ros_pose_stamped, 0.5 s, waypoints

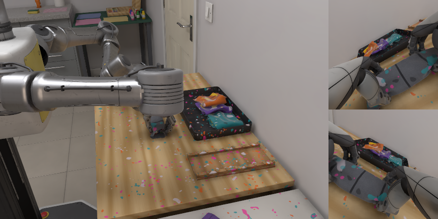R 506 -15 820, 0 16 -99, 100 1 0, 44, tips 14 22 134, 25 83 136, 6 82 135, -11 76 132. L 505 125 820, 1 -15 -99, -100 0 -1, 50, tips 13 -17 134, 25 -82 135, 7 -84 135, -12 -83 131. Base. Camera 350 -932 1427, 17 85 -49, 98 -22 -4
right_pose: {position: {x: 0.5055, y: -0.0154, z: 0.8200}, orientation: {x: -0.703, y: -0.707, z: -0.057, w: 0.056}}
right_gripper: {position: 0.0441}
right_thumb: {thumb_x: 0.0139, thumb_y: 0.0223, thumb_z: 0.1341}
right_index: {index_x: 0.0246, index_y: 0.0828, index_z: 0.1356}
right_middle: {middle_x: 0.0064, middle_y: 0.0825, middle_z: 0.1353}
right_ring: {ring_x: -0.0110, ring_y: 0.0764, ring_z: 0.1316}
left_pose: {position: {x: 0.5052, y: 0.1247, z: 0.8201}, orientation: {x: 0.706, y: -0.704, z: 0.057, w: 0.052}}
left_gripper: {position: 0.0501}
left_thumb: {thumb_x: 0.0131, thumb_y: -0.0170, thumb_z: 0.1340}
left_index: {index_x: 0.0251, index_y: -0.0822, index_z: 0.1353}
left_middle: {middle_x: 0.0065, middle_y: -0.0845, middle_z: 0.1351}
left_ring: {ring_x: -0.0116, ring_y: -0.0832, ring_z: 0.1310}
base: {forward: 0.0000, left: 0.0000, turn_left: 0.000}

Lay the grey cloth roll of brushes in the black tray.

right_pose: {position: {x: 0.5058, y: -0.0153, z: 0.8244}, orientation: {x: -0.703, y: -0.707, z: -0.053, w: 0.057}}
right_gripper: {position: 0.0289}
right_thumb: {thumb_x: 0.0150, thumb_y: 0.0395, thumb_z: 0.1309}
right_index: {index_x: 0.0238, index_y: 0.0700, index_z: 0.1337}
right_middle: {middle_x: 0.0059, middle_y: 0.0759, middle_z: 0.1341}
right_ring: {ring_x: -0.0110, ring_y: 0.0754, ring_z: 0.1316}
left_pose: {position: {x: 0.5054, y: 0.1246, z: 0.8243}, orientation: {x: 0.707, y: -0.703, z: 0.057, w: 0.052}}
left_gripper: {position: 0.0353}
left_thumb: {thumb_x: 0.0141, thumb_y: -0.0353, thumb_z: 0.1308}
left_index: {index_x: 0.0241, index_y: -0.0732, index_z: 0.1343}
left_middle: {middle_x: 0.0064, middle_y: -0.0765, middle_z: 0.1338}
left_ring: {ring_x: -0.0115, ring_y: -0.0803, ring_z: 0.1313}
base: {forward: -0.0002, left: -0.0001, turn_left: 0.000}
